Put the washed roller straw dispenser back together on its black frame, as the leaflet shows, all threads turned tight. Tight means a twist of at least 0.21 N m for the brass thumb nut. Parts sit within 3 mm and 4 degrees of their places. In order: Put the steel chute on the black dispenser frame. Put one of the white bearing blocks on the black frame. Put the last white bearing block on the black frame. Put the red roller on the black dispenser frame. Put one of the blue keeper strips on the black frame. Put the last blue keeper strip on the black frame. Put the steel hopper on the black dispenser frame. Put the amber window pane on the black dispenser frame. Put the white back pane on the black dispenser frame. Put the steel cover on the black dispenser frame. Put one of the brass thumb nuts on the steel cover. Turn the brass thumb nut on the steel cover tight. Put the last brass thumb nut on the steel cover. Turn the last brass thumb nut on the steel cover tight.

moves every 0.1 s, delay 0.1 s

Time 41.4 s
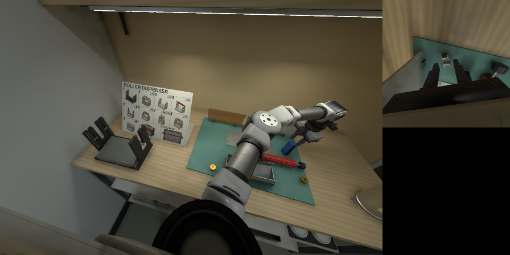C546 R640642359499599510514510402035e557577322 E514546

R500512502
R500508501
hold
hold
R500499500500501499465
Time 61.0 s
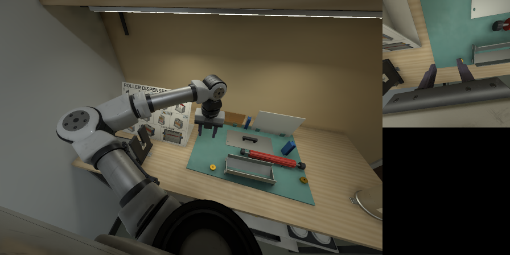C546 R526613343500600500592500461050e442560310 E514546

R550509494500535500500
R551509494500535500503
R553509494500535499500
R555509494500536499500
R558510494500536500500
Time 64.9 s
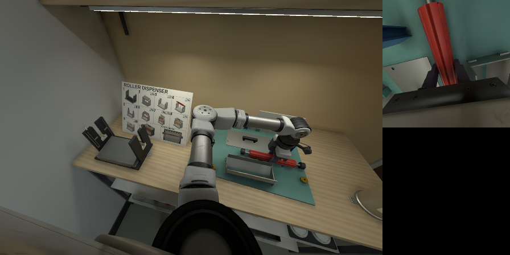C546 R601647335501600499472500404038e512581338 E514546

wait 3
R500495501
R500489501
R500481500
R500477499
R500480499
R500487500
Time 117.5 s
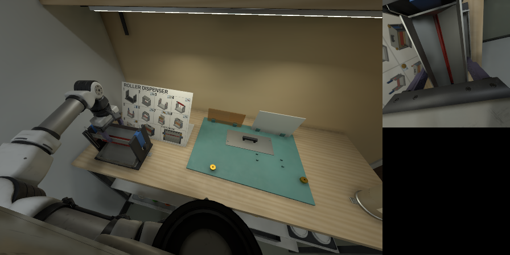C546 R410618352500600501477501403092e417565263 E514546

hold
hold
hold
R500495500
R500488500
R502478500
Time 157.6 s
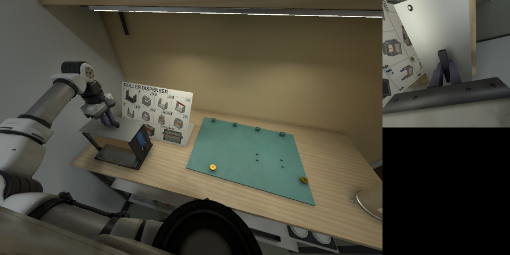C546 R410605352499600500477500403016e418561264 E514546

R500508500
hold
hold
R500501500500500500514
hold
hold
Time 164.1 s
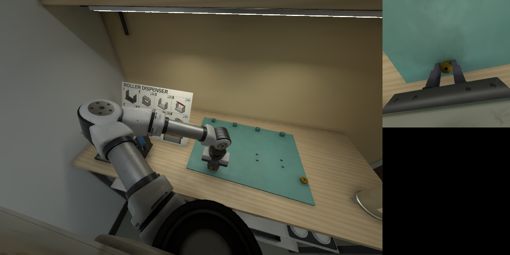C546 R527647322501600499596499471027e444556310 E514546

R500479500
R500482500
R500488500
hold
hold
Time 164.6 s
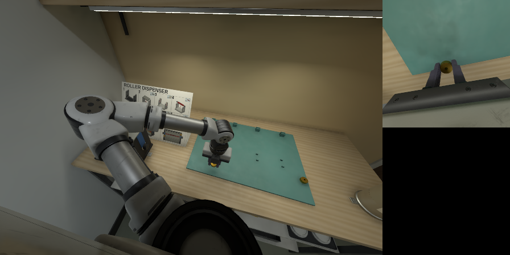C546 R527640322501600499596499471027e443551307 E514546

R500500500
hold
R499499500
R494496501500499500500
R486493503500498500500
R472487505500496500500e478499473
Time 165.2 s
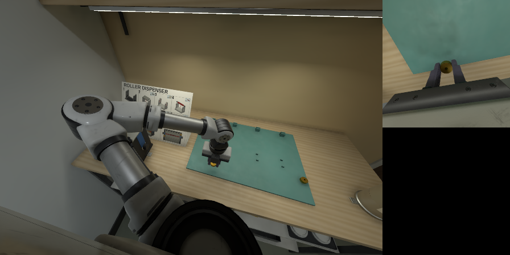C546 R525638323501600499596499472027e440550304 E514546

R460481508500493500500e467510461
R451476509500490500500e466509452
R445474510499487500500e471498446
R443473510499486501500e478492447
R443473511500485501500
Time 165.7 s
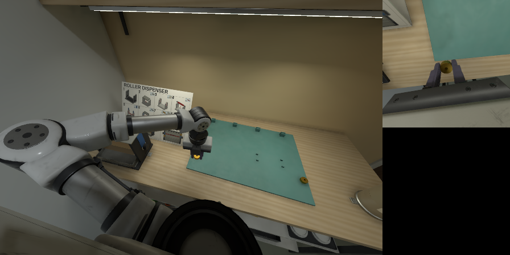C546 R501627327501600499599498489027e424551278 E514546

R444473511500484501500
R444473511500483500500
R444473510500482500500
R443473510500481501500e497496472
R443474511500481501500e495508481
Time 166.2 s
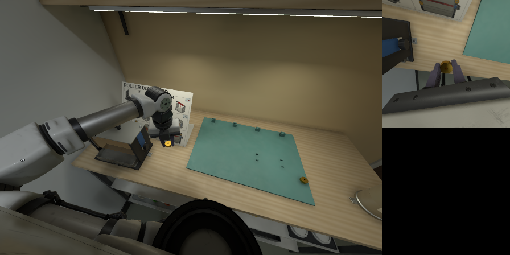C546 R470612333501600500598499521027e421548257 E514546

R443476511500481500500e496508486
R442478511500480500500e499501490
R441480512500480501500
R440483512500480501500
R439486512500480501500
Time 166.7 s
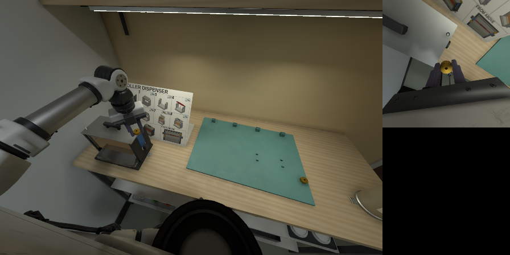C546 R438600339501600500584499555027e420549252 E514546

R438490512500480501500
R438493513500481501500
R438497513500483501500
R438499513500484501500
R439501512500486501500
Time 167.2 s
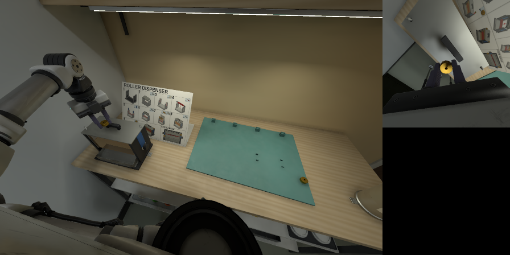C546 R400595346501600500557499582027e420549260 E514546

R443503512500488501500
R455510510500491501500e505506527
R469517507500495502500
R484516505500498502500
R495513503
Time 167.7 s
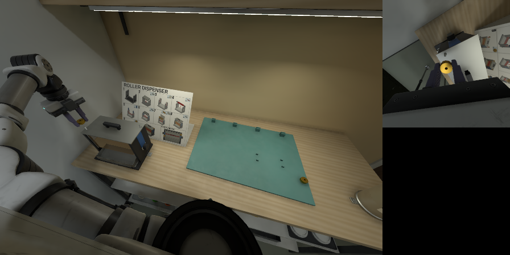C546 R379600349500600500545500590027e422553272 E514546

R499508501
R500505501
hold
hold
hold
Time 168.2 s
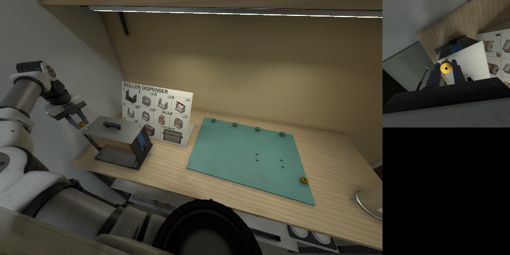C546 R379603350499600500545500589027e421554272 E514546

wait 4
R500501500
R500503500
R500505501
R500505501
R500505500
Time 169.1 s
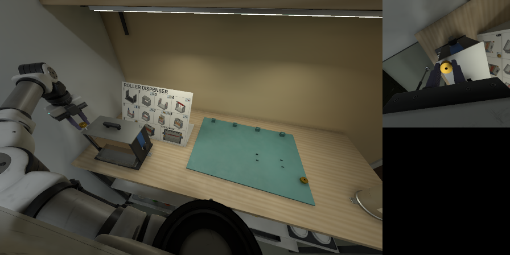C546 R379605350500600500545500589027e421555272 E514546

R500505499
R500505500
R500505500
R500504500
hold
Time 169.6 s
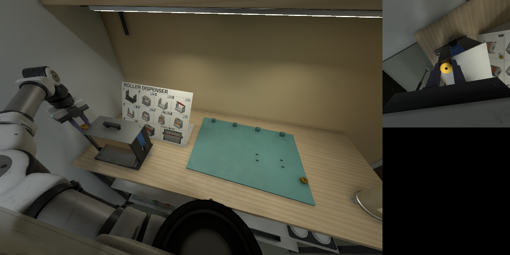C546 R379607350499600500545500589027e421556271 E514546

hold
R500500500500522500500
R500501500500544500500
R500501500500553500500
R500501499500553499500
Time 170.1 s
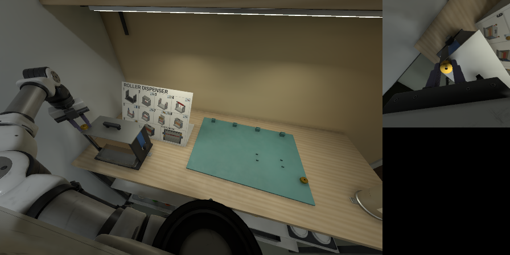C546 R379607350499600500589500546027e420558271 E514546

R500501499500553500500
R500501499500554500500
R500501499500554499500
R500501499500553500500
R500501499500553500500
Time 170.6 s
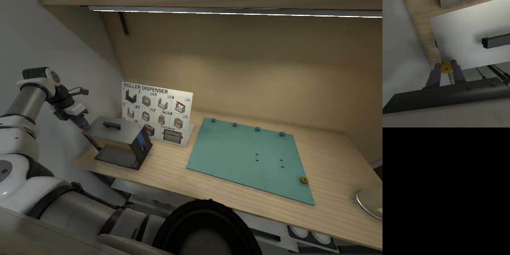C546 R379607350499600501587501450027e420559271 E514546

R500501499499554500500
R499501499500554500500
R499501499500553500500
R499501499500553500500
R499501499500553500500
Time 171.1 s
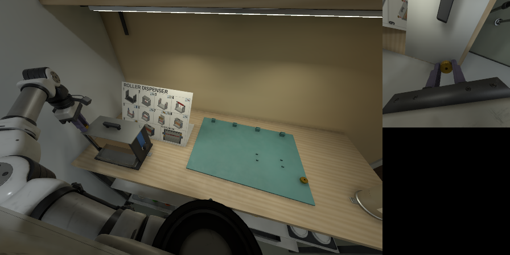C546 R379607350500600501504501400027e420561271 E514546

R499501500500553500500
R499501500500554500500
R499501500500554500500
R499502500500550500510
R499502500500531500506
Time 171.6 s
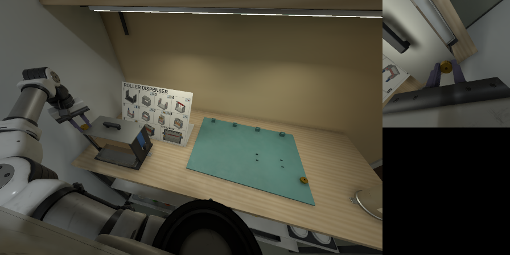C546 R379607350500600501425500434027e419562271 E514546

R499502500500511500500
hold
hold
hold
R501499500500496500500
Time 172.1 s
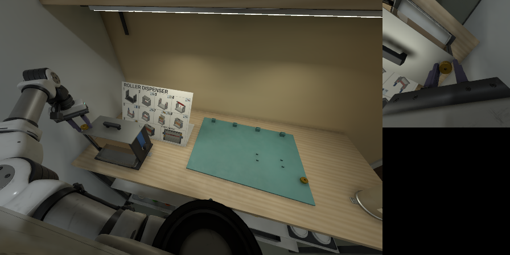C546 R379608350500600500419500442033e419562271 E514546

R501499500500477500500
R500500500500458500500
R499500500500449500500
R500500500500446500500
R500500501500446500500
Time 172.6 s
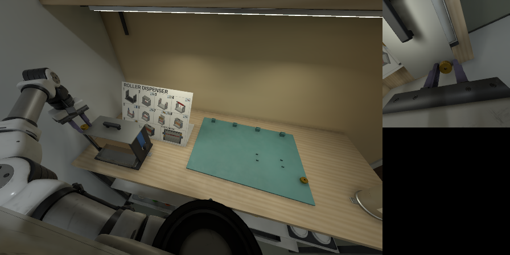C546 R379608350500600501489501401033e420561271 E514546

R500500501500447500500
R500500500500447500500
R500500500500446500500
R500499500500446500500
R500499500500447500500
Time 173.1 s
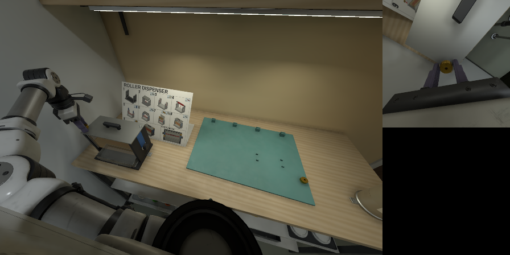C546 R379608350500600501578501437033e420560271 E514546

R500500500500447500500
R500500500500446500500
R500500500500446500500
R500500500500447500500
R500500500500447500500
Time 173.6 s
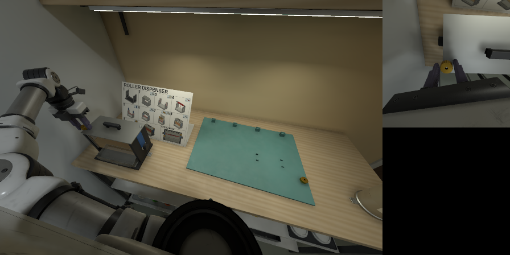C546 R379608350500600501597500523033e420558271 E514546

R500500500500446500500
R500500500500446500500
R501500500500451500467
R500500500500469500500
hold
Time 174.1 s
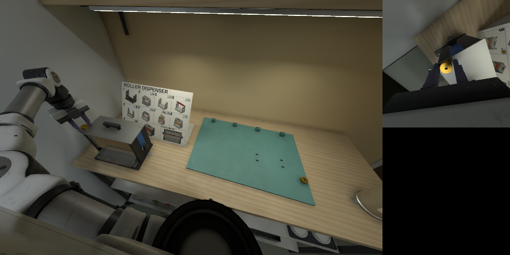C546 R379608350500600501545500589033e421557271 E514546

hold
hold
hold
R500500500500504500500
R500500500500522500500
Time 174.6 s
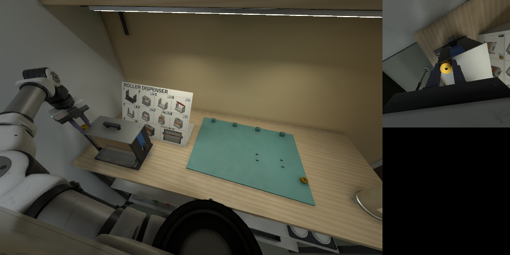C546 R379608350500600501546500589027e421557271 E514546

R500500500500542500500
R500500500500552500500
R500500500500553500500
R500500499500553500500
R500500499500554500500
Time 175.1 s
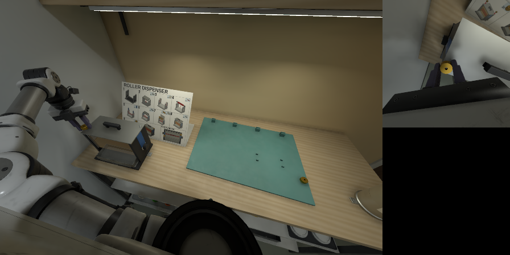C546 R379608350500600501598500518027e420558271 E514546

R500500499500554500500
R500500499500553500500
R500500499500553500500
R500500499500554500500
R499501499500554500500
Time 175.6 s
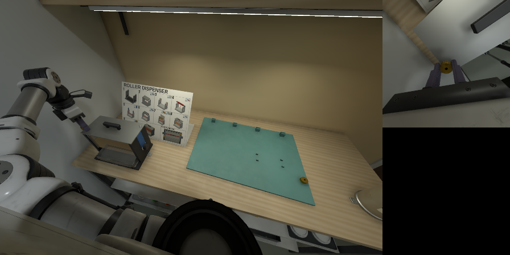C546 R379608350500600500560501420027e420560271 E514546

R499501499500553500500
R499501500500553500500
R499501500500554500500
R499501500500554500500
R499501500500553500500
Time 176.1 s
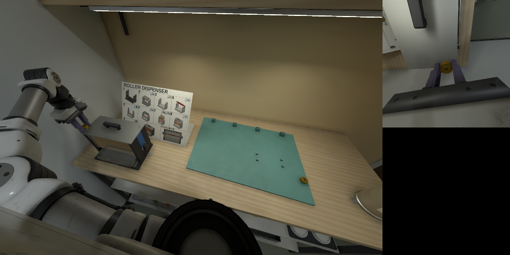C546 R379608350499600500474500404027e419561271 E514546

R499501500500553499500
R499501500500550499500
R499501500500531500500
R499501500500511500500
hold
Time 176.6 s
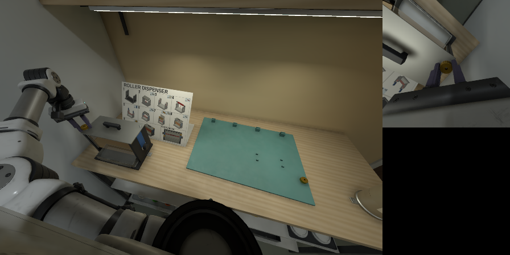C546 R379608350500600500419500442027e419562272 E514546

hold
R499501500500500500510
R500501500500500500506
hold
hold
R500500500500496500500
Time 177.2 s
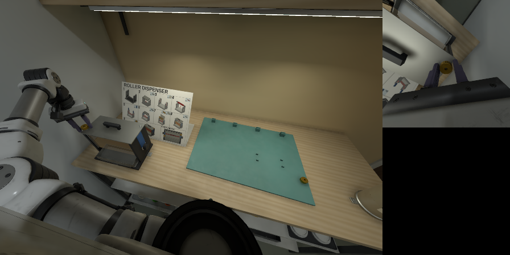C546 R379608350500600500419500441033e419562271 E514546

R500499500500477500500
R500499500500457500500
R500500501500448500500
R500500501500447500500
R500500500500447500500
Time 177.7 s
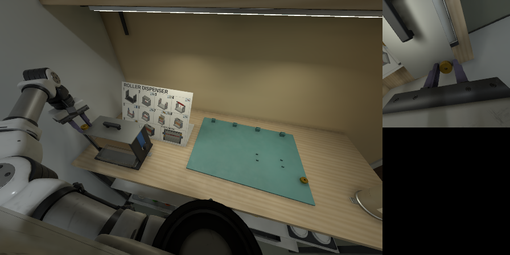C546 R379608350500600500488500401033e420561272 E514546

R500500500500447501500
R500500500500446501500
R500500500500446500500
R500500500500447500500
R500500500500447500500
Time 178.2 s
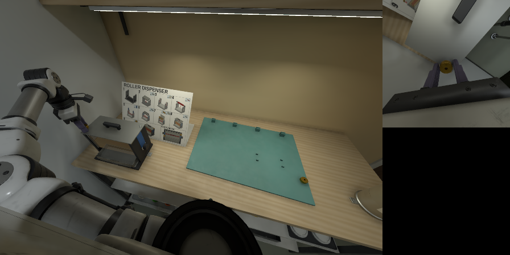C546 R379608350499600500578500437033e420560271 E514546

R500500500500446500500
R500500500500446500500
R500500500500447500500
R500500500500447500500
R500500500500446500500
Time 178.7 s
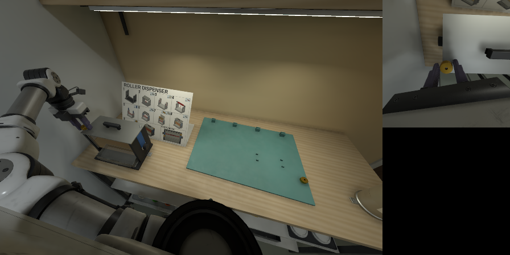C546 R379608350500600500595500532033e420558271 E514546

R500500500500446501500
R500499500500447501500
R500499500500451500467
R500500500500469500500
R500501501500489500500
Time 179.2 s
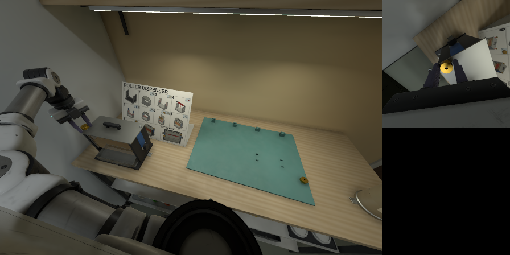C546 R379608350499600500545500590033e421556271 E514546

R500500500
hold
R500500500500500500500
R500500500500503500500
R500500500500522500500
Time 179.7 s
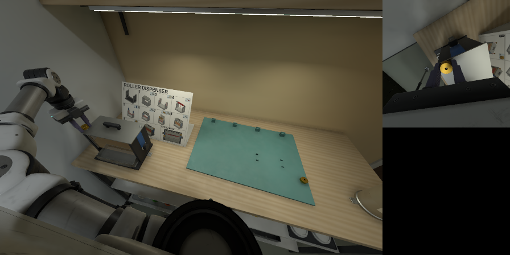C546 R379608350500600500546500589027e421556271 E514546

R500500500500543500500
R500500500500552500500
R500500500500553500500
R500500500500553499500
R500500499500554499500
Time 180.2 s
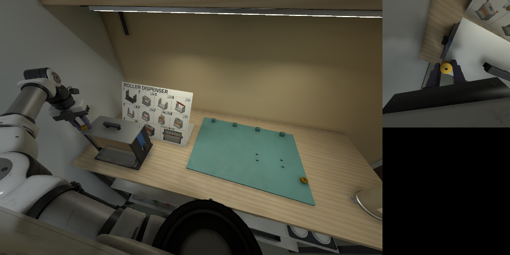C546 R379608350500600500598500518027e420558271 E514546

R500500499500554500500
R500500499500553500500
R500500499500553499500
R500501499500554499500
R500501499500554500500
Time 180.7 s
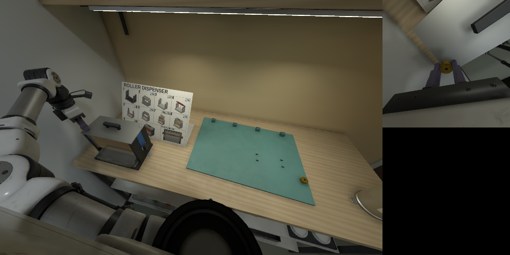C546 R379608350499600501560501420027e420560271 E514546

R500501500500553500500
R499501500500553500500
R499501500500554500500
R499501500500554500500
R499501500500553500500
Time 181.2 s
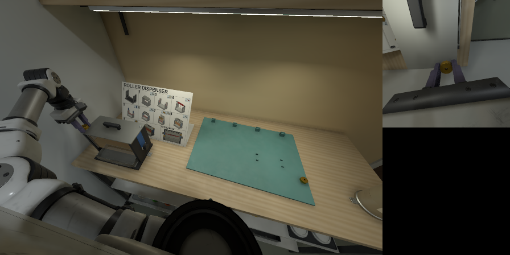C546 R379608350499600501474501404027e419562271 E514546

R499501500500553500500
R500501500500550500500
R500501500500531500500
R499501500500511500500
hold
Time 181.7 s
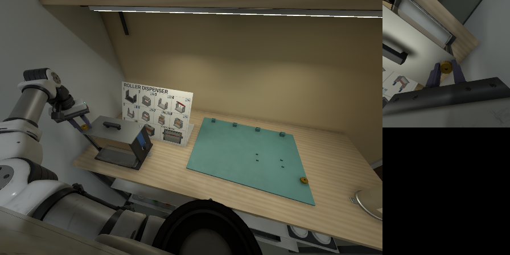C546 R379608350500600501419500441027e419562271 E514546

hold
R500501500500500500510
R500501500500500500506
hold
hold
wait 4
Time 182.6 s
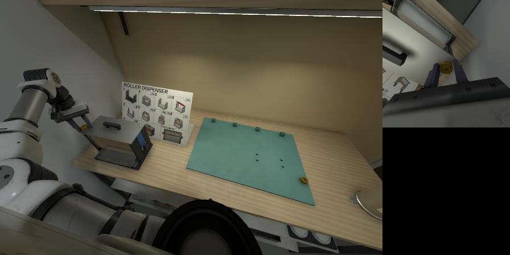C546 R379608350500600501419500442033e419562271 E514546

R500499500500496500500
R500499500500478500500
R500500500500458500500
R500500500500448500500
R500500500500446500500
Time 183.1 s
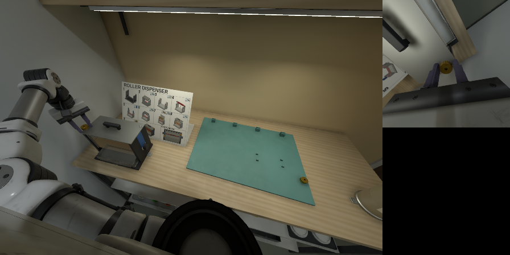C546 R379608350499600501469500405033e419562271 E514546

R500500501500446500500
R500500501500447500500
R500500500500447500500
R500500499500447500500
R500500500500446500500
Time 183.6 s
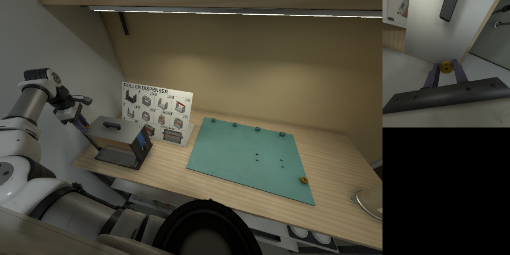C546 R379608350499600500564501423033e420560271 E514546

R500500500500446500500
R500500500500447500500
R500500500500447500500
R500500500500446500500
R500500500500446500500
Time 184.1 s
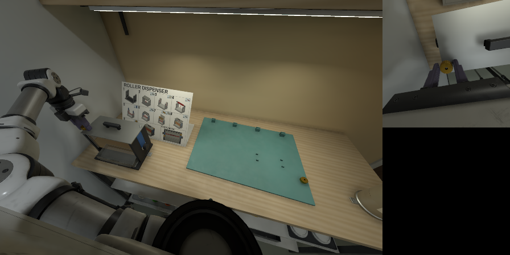C546 R379608350500600500600500503033e420559271 E514546

R500500500500447500500
R500499500500447500500
R500499500500447500500
R500500500500450501467
R500501500500469501500
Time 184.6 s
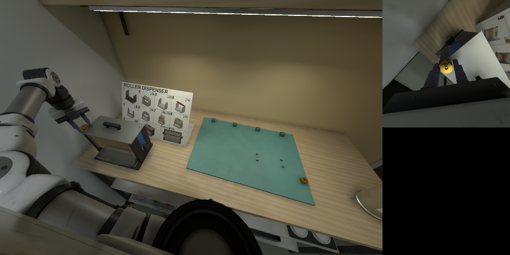C546 R379608350499600500548500588033e421557271 E514546

R500500500500489500500
hold
hold
hold
R500500500500504500500
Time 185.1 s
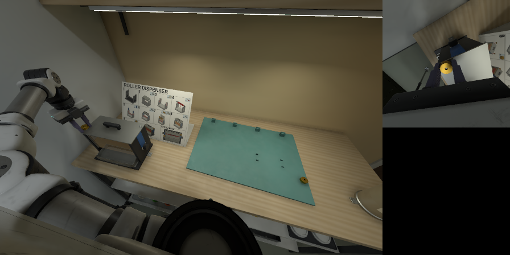C546 R379608350500600500544500590027e421556271 E514546

R500500500500522500500
R500500500500542500500
R500500500500552500500
R500500500500554500500
R500500500500553500500
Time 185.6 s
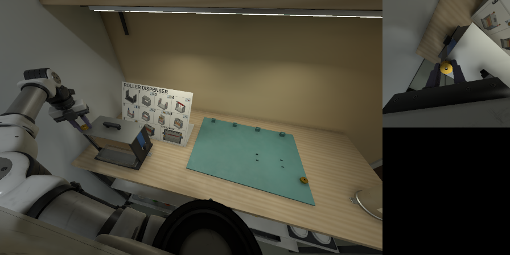C546 R379608350499600500593500537027e420558271 E514546

R500500499500553500500
R500500499500554500500
R500500499500554500500
R500501499500553500500
R500501499500553500500
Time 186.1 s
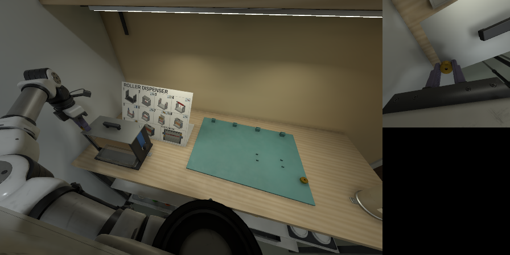C546 R379608350499600501575501434027e420560271 E514546

R500501499500554500500
R499501500500554500500
R499501500500553500500
R499501500500553500500
R499501500500554500500
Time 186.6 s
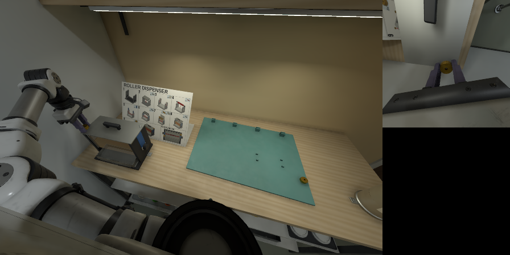C546 R379608350499600501484501401027e419561271 E514546

R499501500500554500500
R499501500500553500500
R500501500500549500500
R500501500500531500500
R499501500500512500500
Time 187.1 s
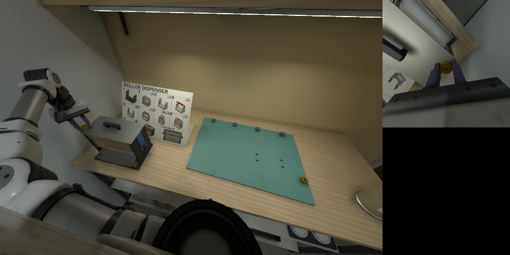C546 R379608350499600501420500440027e419562271 E514546

hold
hold
R500501500500499500510
R500501500500499500506
hold
hold
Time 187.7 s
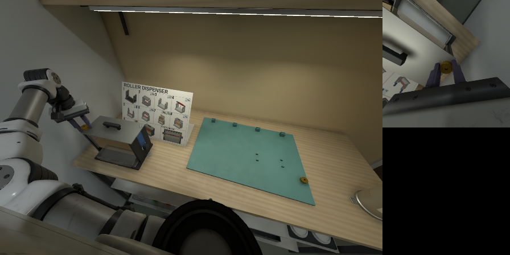C546 R379608350499600501419500442027e419562271 E514546

hold
hold
R500500500500497500500
R500500500500478500500
R500500500500457500500
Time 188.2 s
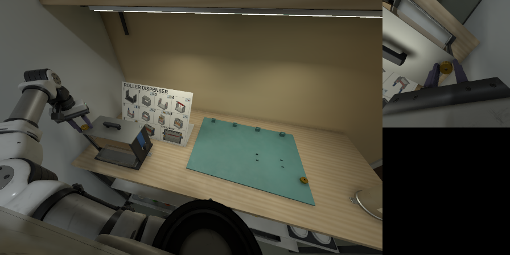C546 R379608350500600501423500437033e419562271 E514546

R500500500500448500500
R500499500500447500500
R500500500500447500500
R500500500500446500500
R500500500500446500500
